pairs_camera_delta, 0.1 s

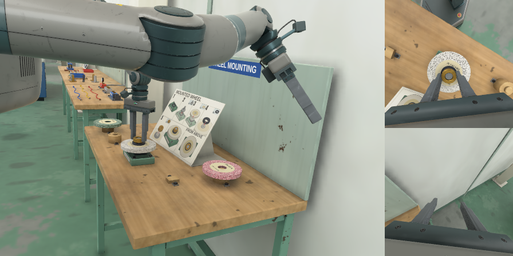R 296 -36 736, 57 82 7, -23 24 -94, 74. L -229 40 1270, -7 96 27, -89 -18 42, 45. Base. Camera 490, 7 -96 -26

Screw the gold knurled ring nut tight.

R: position x=+0 y=+0 z=+0 | L: position x=+0 y=+0 z=+0 rotation rx=-2.8 ry=+35.6 rz=+9.8 grip=-9 | base forward=+0 left=+0 turn_left=+0.0
